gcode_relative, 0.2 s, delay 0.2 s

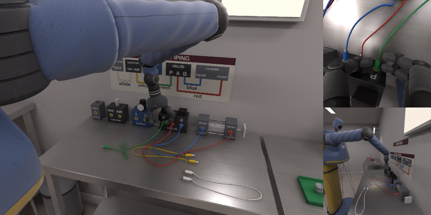R 844 -283 52, 3 -22 -97, -10 97 -23, 23, tips 0 -23 159, 15 22 160, -15 22 160. Base. Camera -143 -530 636, 88 23 -43, 25 -97 1

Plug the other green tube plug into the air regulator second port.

G91 G1 X-20.7 Y12.0 Z25.7 A0.6 B-1.5 C4.0 S22.6
